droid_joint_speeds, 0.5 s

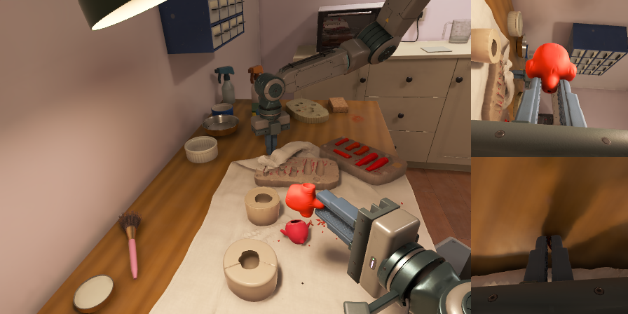R joints 1 31 79 31 -81 94, 450 -496 19, 0 0 -100, -98 18 0, 4. L joints 28 -7 47 84 -85 -16, 627 -55 190, 0 -100 -2, -2 -2 100, 19. Torso joints 904. Camera 869 190 481, -34 -79 -51, -90 44 -8

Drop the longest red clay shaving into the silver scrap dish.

[-0.01, 0.01, 0.02, 0.01, -0.01, 0.01, 0.94, 0.00, 0.00, 0.00, 0.00, 0.00, 0.00, 0.86, 0.000]
